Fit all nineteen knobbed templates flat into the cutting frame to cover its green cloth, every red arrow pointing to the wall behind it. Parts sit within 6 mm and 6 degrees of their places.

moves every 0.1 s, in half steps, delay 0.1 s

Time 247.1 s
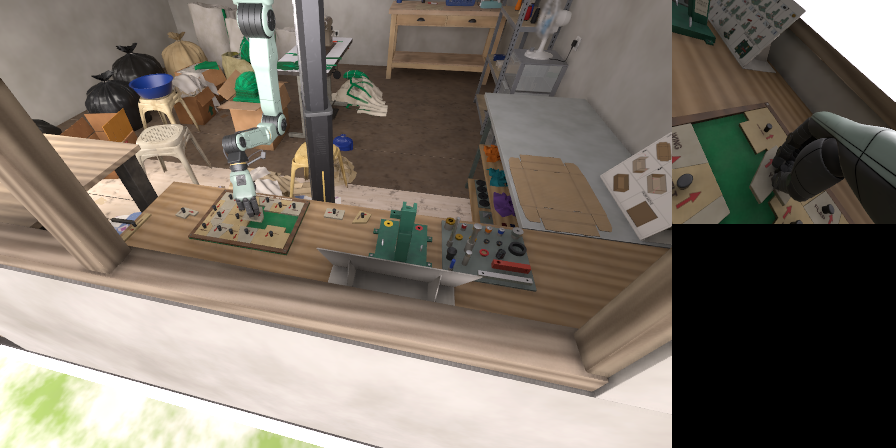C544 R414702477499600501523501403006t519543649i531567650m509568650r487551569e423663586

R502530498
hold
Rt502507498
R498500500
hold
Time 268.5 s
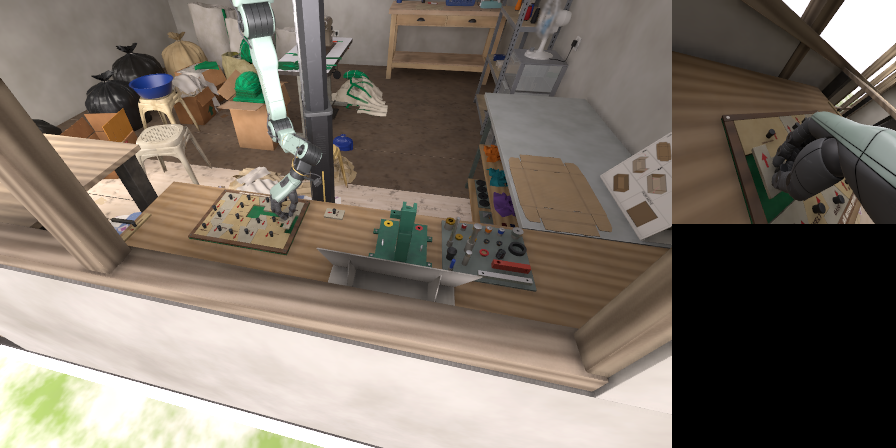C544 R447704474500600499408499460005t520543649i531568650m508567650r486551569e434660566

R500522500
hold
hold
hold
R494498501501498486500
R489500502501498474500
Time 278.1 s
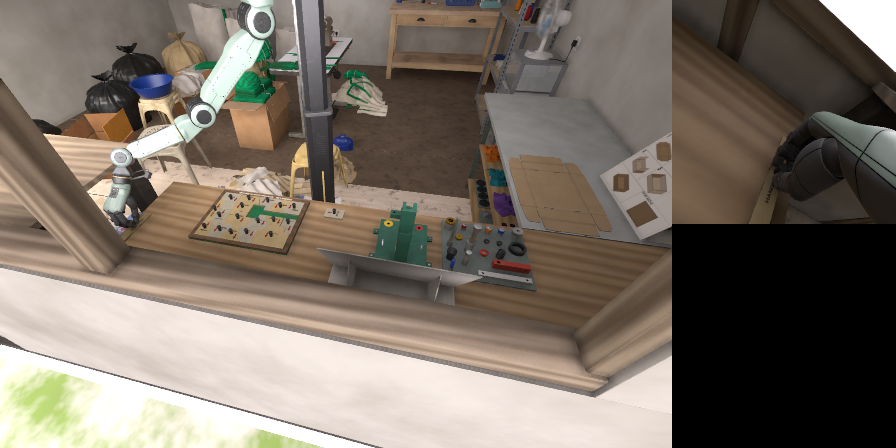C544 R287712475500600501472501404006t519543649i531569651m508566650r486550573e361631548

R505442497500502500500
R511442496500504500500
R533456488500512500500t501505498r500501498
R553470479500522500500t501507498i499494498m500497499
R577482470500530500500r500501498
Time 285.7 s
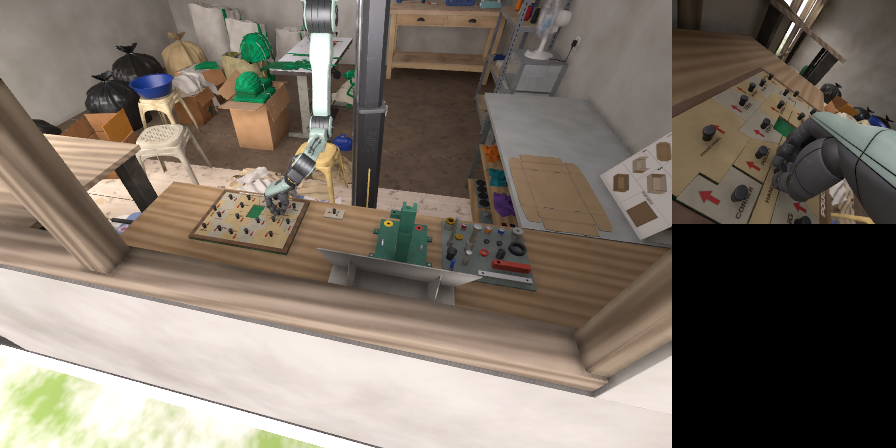C544 R436711487499600498403499525005t520543648i531569650m508565649r486551570e480659570

Rt500502500i500498500
Rt500499500i500501500m500501500
hold
Ri500501500m500502500
Rt500499500i500501500
Rt500497500i500504500m500504500
Rt500496500i500505500m500504500
Rt500498500
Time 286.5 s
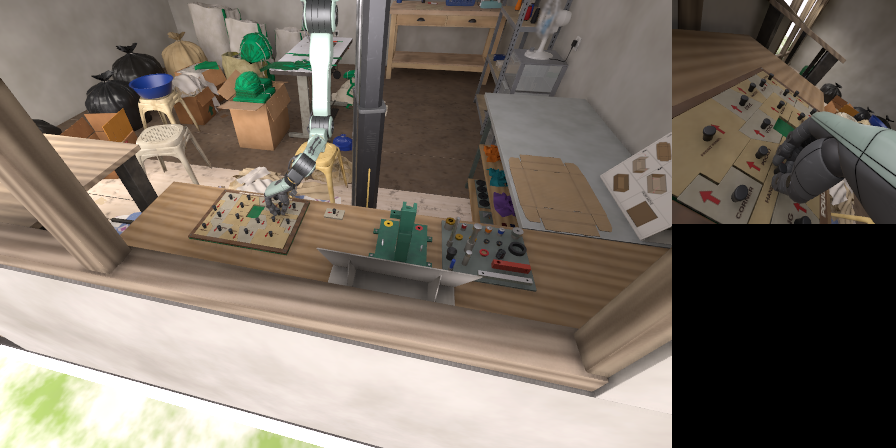C544 R436711487499600498403499525010t519541649i531571651m508568649r486551570e480659570

Rt500499500i500503500m500501500
R500496500t501498500i499503500
R500480500502500498500t501494500i499507499m500506500r500499504
R502460500t500495500i500504499m500507500r500499506
R514454501502496498500t500498500i500501500r500499507
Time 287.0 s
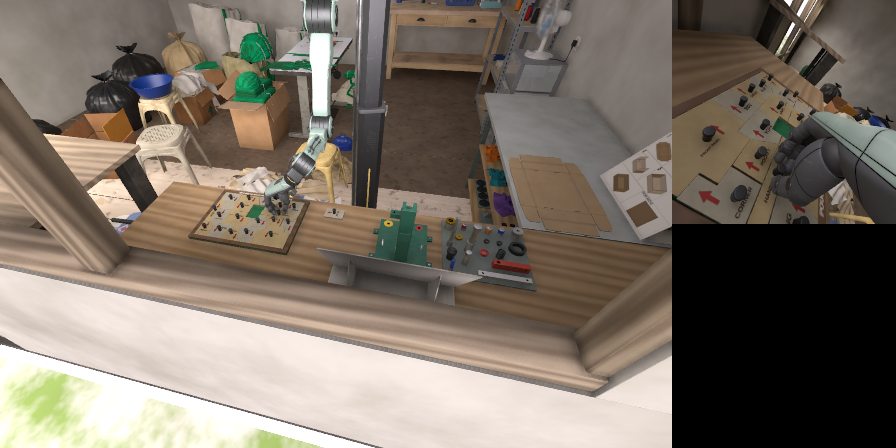C544 R436709487499600499403500525019t520536649i531577650m508572649r486550571e480659569

R533460500502490498500r500499506
R561474501502482500500
R589486504500474500500
R611496506500468500500
R621502504500464500500
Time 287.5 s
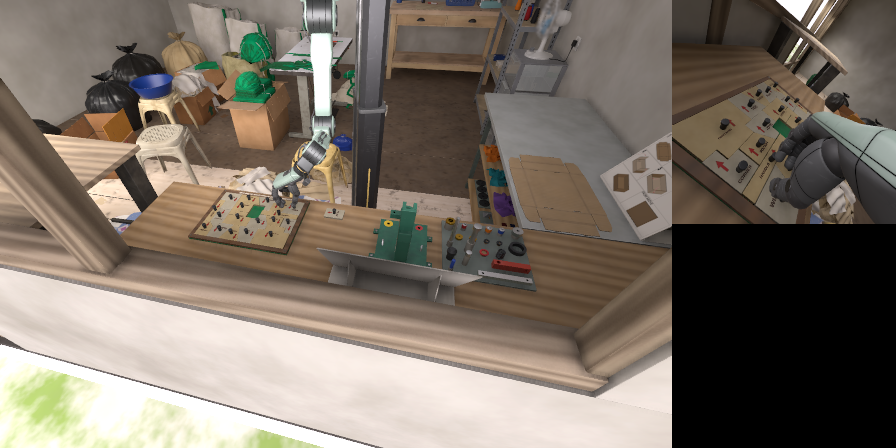C544 R449700488500600500401500512025t520534649i531578650m508578650r486549579e483660573

R623504505500462498500
R621504504500462498500
R609504504500466498500
R593502503501470496500
R569502503501476496500
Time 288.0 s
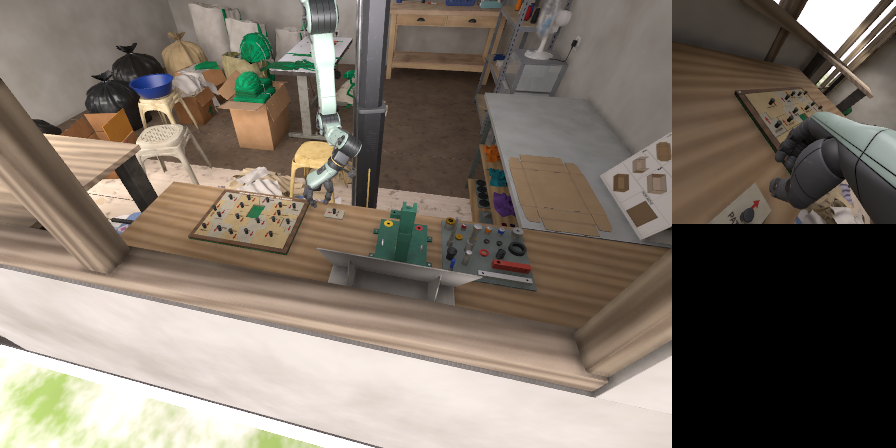C544 R481700489499600499402498478025t520534649i531578650m508578650r486549579e488662581

R546502503500484498500
R522502500
R506502499500498498500
R500500500
hold
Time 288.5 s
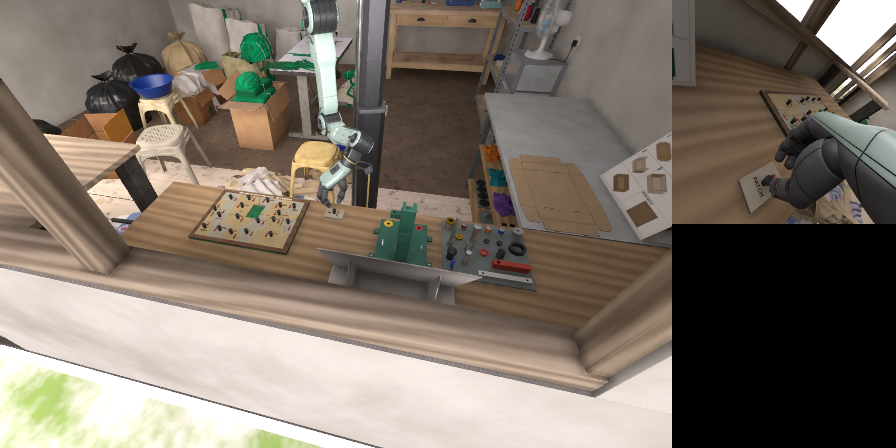C544 R493701489499600500406499466025t520534649i531578650m508578650r486549579e489662582

R500502500t500501500i500498500m500499500
R502516500t500502500
R504532503t500506499i500497499m500498499r500500498
R502542502t499500500i500499500m500501500r500500501
R502542500t500502500i500498500m500499500r500499500
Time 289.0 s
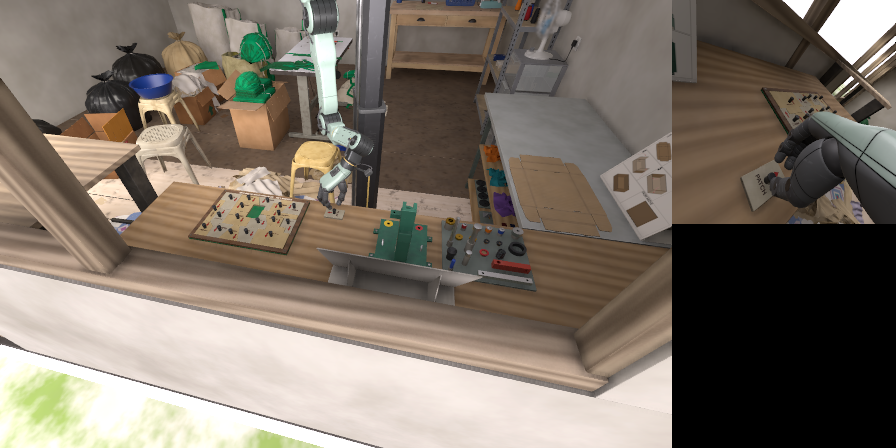C544 R493704490500600500406500466021t520537648i531576650m508577649r486549579e489662583

R500534500t500499501i500500501m500500501r500500501
R500526500t500501500i500499500
Rt500499500i500501500m500499500
hold
hold
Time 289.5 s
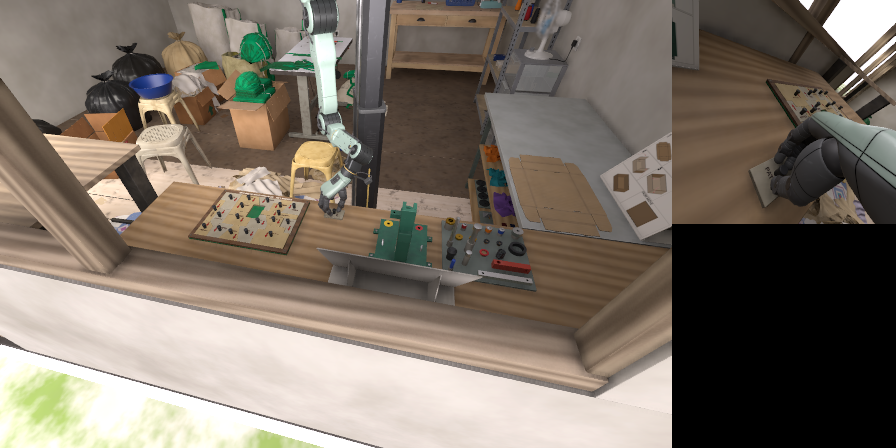C544 R493712489500600500406500466019t520537649i531575650m508576650r486548579e489662584

Rt500503500i500495500m500497500
Rt500504500m500495500
Rt500504500i500494500
Rt500504500i500494500m500495500
Rt500504500i500494500m500495500
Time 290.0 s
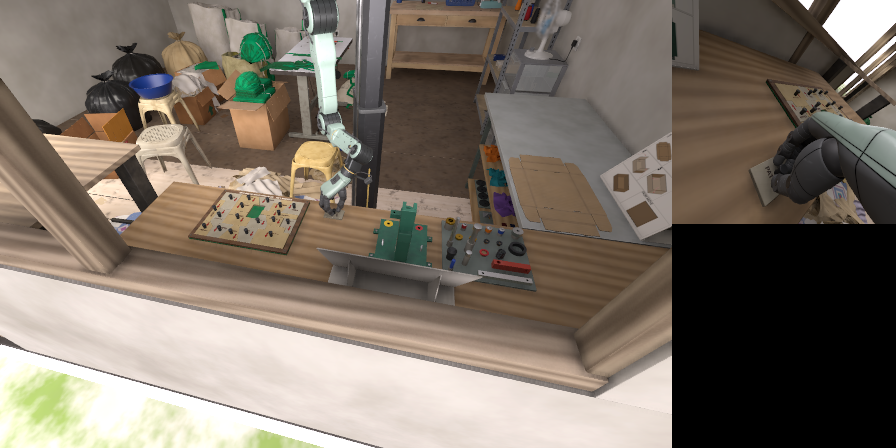C544 R493712489500600500406500466011t520540649i531570650m508571650r486549579e489662584

Rt500501500m500495500
R500502500t500499500i500499499m500495500
Rt500504498i499496498m500499499
Rt501509498i499495499m500499499r500500497
Rt501508498i499496499m500500499
Rt500506499r500500496
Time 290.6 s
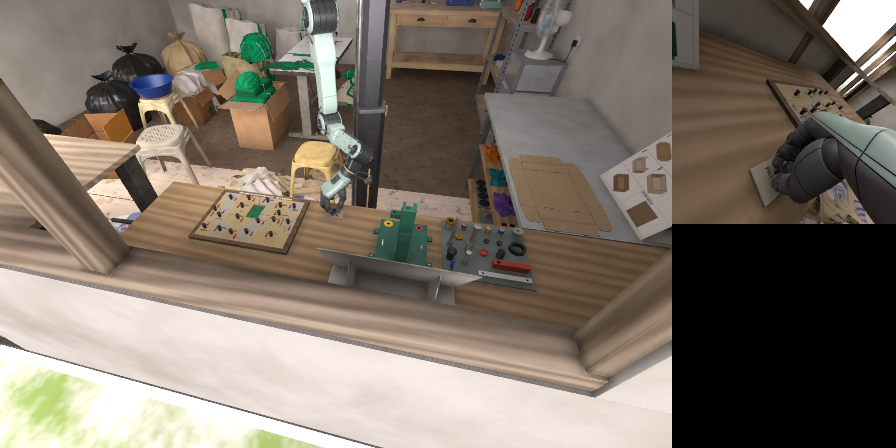C544 R493712489500600500406500466006t520541648i531566650m508567650r486549579e489662584

Rm500499499r500500497
Rr500500497
Rt501507498m500498499r500500497
Rr500501497
R500490502r500501497
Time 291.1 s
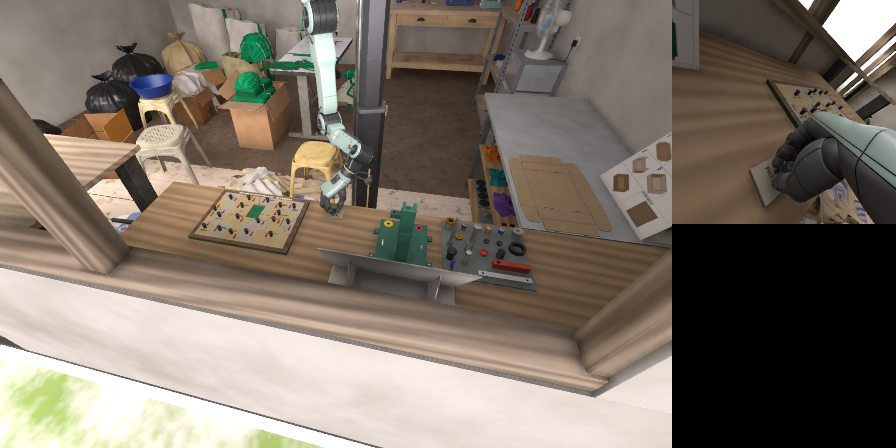C544 R493712489500600500406500466006t519542649i531566650m508567650r486549573e489662584

R500470502r500501498
R498454500
R496444499500498500500r500501499
R482450501500490500500
R459464501500478500500
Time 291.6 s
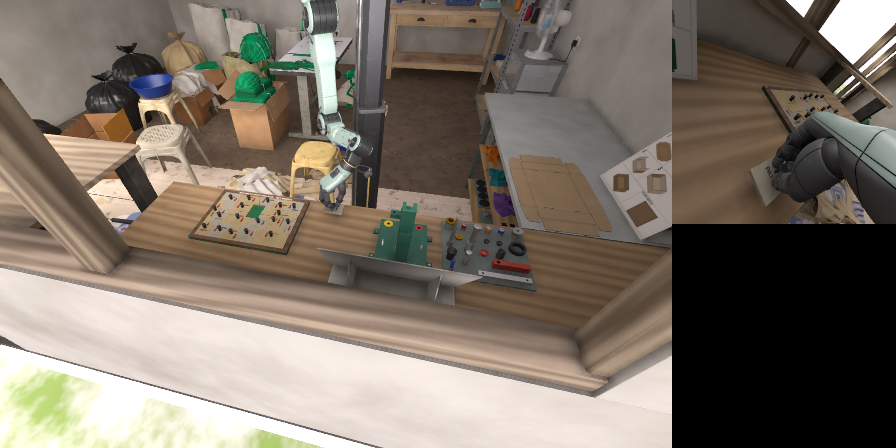C544 R493703490500600500406500465006t519542649i531567650m508567650r486550570e489662583

R436480502500468500500
R420490503500460500500
R411496506500456500500
R416498505498458502500
R422500504498462502500
